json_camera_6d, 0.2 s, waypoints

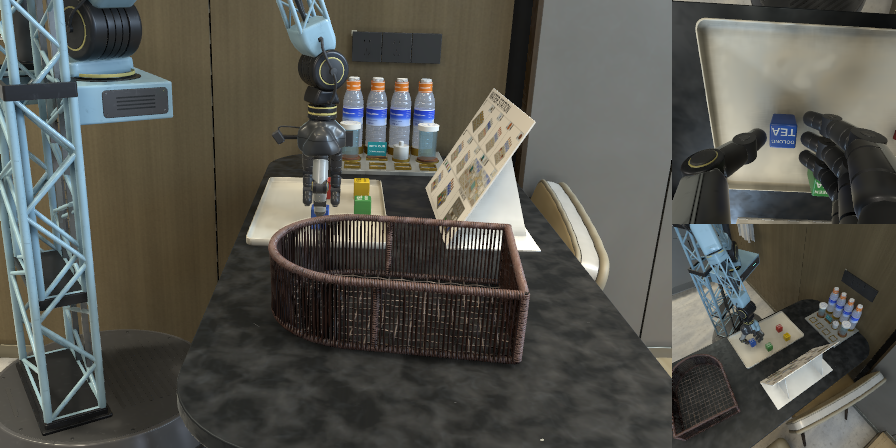R -33 -50 1536, -2 95 33, 2 -33 95, 46, tips 0 -36 176, 30 33 178, 0 33 178, -30 33 178. Base. Camera 523, 2 -94 -33
{"arm": {"position": [-0.033, -0.050, 1.536], "rotation": [-1.000, -0.029, 0.011, 0.020, -0.326, 0.945], "gripper": 0.046, "thumb": [0.000, -0.036, 0.176], "index": [0.030, 0.033, 0.178], "middle": [0.000, 0.033, 0.178], "ring": [-0.030, 0.033, 0.178]}, "base": [0.000, 0.000, 0.000]}

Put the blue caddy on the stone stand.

{"arm": {"position": [-0.033, -0.041, 1.539], "rotation": [-1.000, -0.027, 0.012, 0.020, -0.325, 0.946], "gripper": 0.037, "thumb": [0.000, -0.031, 0.176], "index": [0.030, 0.027, 0.178], "middle": [0.000, 0.027, 0.178], "ring": [-0.030, 0.028, 0.178]}, "base": [0.000, 0.000, 0.000]}
